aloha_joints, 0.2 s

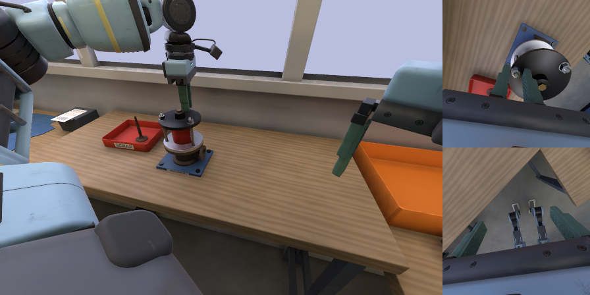R joints 153 9 -84 87 120 -101 82, 432 17 207, 0 0 -100, 0 -100 0, 110. L joints 10 118 35 93 116 -97 -30, 465 469 163, 0 0 -100, -75 -66 0, 22. Torso joints 320. Camera 202 63 357, 57 58 -58, 71 -70 0
[0.168, 2.061, 0.605, 1.618, 2.028, -1.692, -0.530, 0.20, 2.666, 0.160, -1.473, 1.519, 2.086, -1.761, 1.436, 1.00, 0.320]

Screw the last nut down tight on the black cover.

[0.191, 2.077, 0.568, 1.617, 2.046, -1.677, -0.025, 0.20, 2.668, 0.160, -1.472, 1.518, 2.087, -1.763, 1.436, 1.00, 0.320]
